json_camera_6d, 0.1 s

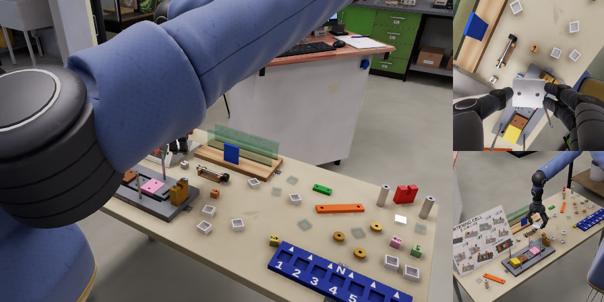R -135 -28 1047, -2 85 52, -7 52 -85, 54, tips 0 -39 176, 15 38 178, -15 38 178. Base. Camera 727, 2 -85 -53
{"arm": {"position": [-0.135, -0.028, 1.047], "rotation": [0.997, 0.052, -0.055, -0.075, 0.518, -0.852], "gripper": 0.054, "thumb": [0.000, -0.039, 0.176], "index": [0.015, 0.038, 0.178], "middle": [-0.015, 0.038, 0.178]}, "base": [0.000, 0.000, 0.000]}

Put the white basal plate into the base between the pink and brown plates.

{"arm": {"position": [-0.199, -0.027, 1.053], "rotation": [0.962, 0.158, -0.222, -0.272, 0.495, -0.825], "gripper": 0.039, "thumb": [0.000, -0.026, 0.174], "index": [0.015, 0.028, 0.176], "middle": [-0.015, 0.028, 0.176]}, "base": [0.000, 0.000, 0.000]}
